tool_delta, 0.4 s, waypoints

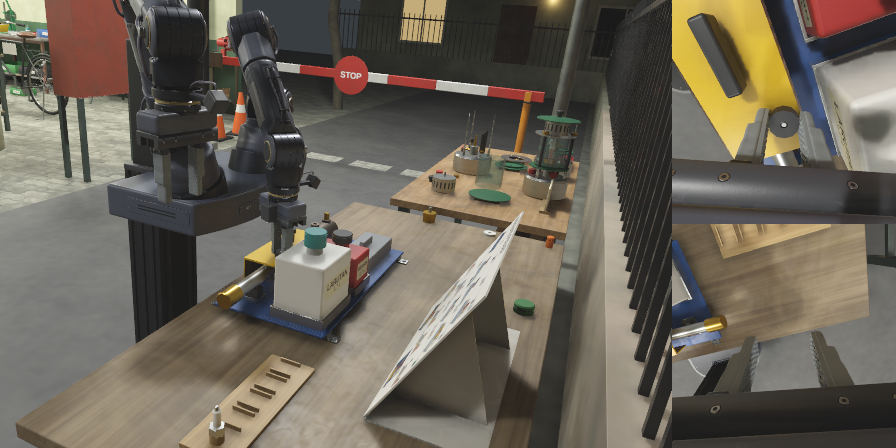R -216 256 792, 0 100 0, -57 0 -82, 48. L -86 479 1106, 1 100 0, 65 0 -76, 27. Base. Camera 592, 3 35 94, 100 -7 0

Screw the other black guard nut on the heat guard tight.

R500500500 L499499500501499607492 B500500500
